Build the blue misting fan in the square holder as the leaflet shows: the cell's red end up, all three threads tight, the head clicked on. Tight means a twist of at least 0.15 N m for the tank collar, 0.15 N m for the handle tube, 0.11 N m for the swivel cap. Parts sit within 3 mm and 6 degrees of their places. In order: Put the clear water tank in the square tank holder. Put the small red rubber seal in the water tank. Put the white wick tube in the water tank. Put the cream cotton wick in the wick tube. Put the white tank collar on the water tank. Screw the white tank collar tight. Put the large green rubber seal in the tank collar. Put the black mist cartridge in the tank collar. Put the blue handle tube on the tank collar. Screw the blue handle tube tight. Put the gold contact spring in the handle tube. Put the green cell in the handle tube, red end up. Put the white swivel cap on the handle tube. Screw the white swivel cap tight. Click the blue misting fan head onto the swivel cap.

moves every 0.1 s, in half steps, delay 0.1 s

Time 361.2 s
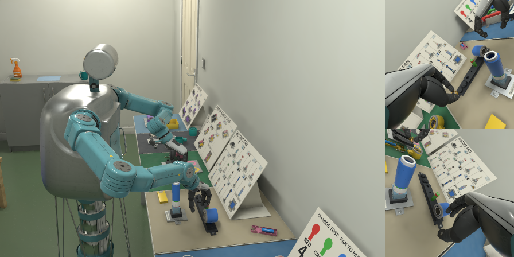C519 R515695577500600500571500571044t515517624i523576625m506576625e452630507 L492683637501600500401500516001t515464624i516441625m507456570e471641714

L496474392500520500500e535492404
L496480396498520501500e526490409
L498486406498518501500
L498498435497514499500
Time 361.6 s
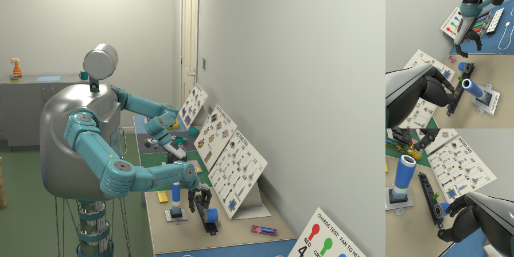C519 R515695577500600500571500571044t515517624i523576625m506576625e452630507 L491679615500600500405500530001t515464624i516441625m507456570e477639695

L499508465499508498500
L500508487
L500504496
hold
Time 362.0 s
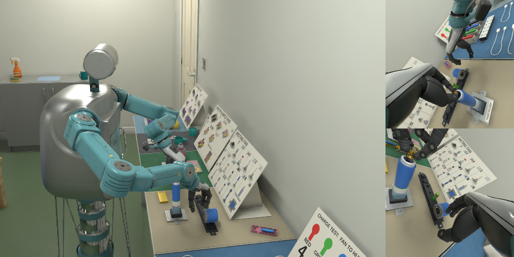C519 R515695577500600500571500571044t515517624i523576625m506576625e452630507 L491680610501600500406500534001t515464624i516441625m507456570e477639691

hold
L500500500
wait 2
L500502500
L498506501
L497510499501500502500
